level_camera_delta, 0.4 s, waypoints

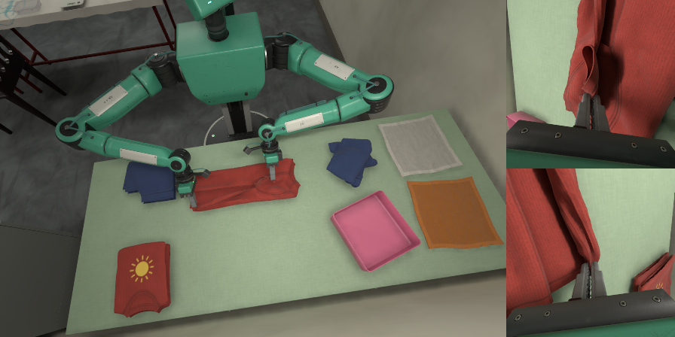R -308 911 250, 8 81 -58, 11 -58 -80, 3. L 25 886 355, 7 81 -58, -11 59 80, 3. Base. Camera 947, -6 91 40, 100 6 0

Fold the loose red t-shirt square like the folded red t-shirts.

R500508504500500500497 L498518507500500500502 B500500500
